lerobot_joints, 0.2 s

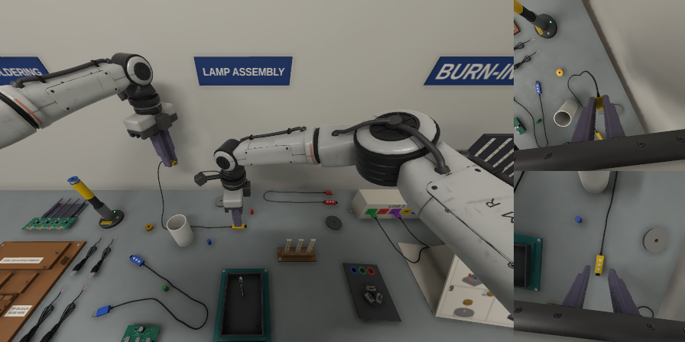R joints 95 -7 -116 64 107 -68 154, 485 63 62, 0 0 -100, 100 4 0, 36. L joints 98 33 -91 60 94 -96 -82, 593 281 220, 0 1 -100, 95 -32 0, 15. Torso joints 384. Base. Head 0 41. Camera 154 0 561, 75 0 -66, 0 -100 0
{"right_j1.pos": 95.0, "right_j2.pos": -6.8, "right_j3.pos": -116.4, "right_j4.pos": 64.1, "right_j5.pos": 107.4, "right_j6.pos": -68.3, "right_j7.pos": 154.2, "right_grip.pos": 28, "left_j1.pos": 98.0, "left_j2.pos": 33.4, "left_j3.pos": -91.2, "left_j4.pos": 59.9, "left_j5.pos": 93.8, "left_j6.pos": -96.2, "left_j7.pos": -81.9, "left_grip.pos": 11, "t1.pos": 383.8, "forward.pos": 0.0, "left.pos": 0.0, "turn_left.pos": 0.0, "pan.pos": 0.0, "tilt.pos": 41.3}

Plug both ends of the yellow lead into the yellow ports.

{"right_j1.pos": 91.2, "right_j2.pos": -7.5, "right_j3.pos": -117.8, "right_j4.pos": 62.3, "right_j5.pos": 105.1, "right_j6.pos": -65.9, "right_j7.pos": 154.2, "right_grip.pos": 23, "left_j1.pos": 98.0, "left_j2.pos": 33.4, "left_j3.pos": -91.2, "left_j4.pos": 60.0, "left_j5.pos": 93.8, "left_j6.pos": -96.2, "left_j7.pos": -81.9, "left_grip.pos": 0, "t1.pos": 383.9, "forward.pos": -0.1, "left.pos": 0.0, "turn_left.pos": 0.0, "pan.pos": 0.0, "tilt.pos": 41.3}
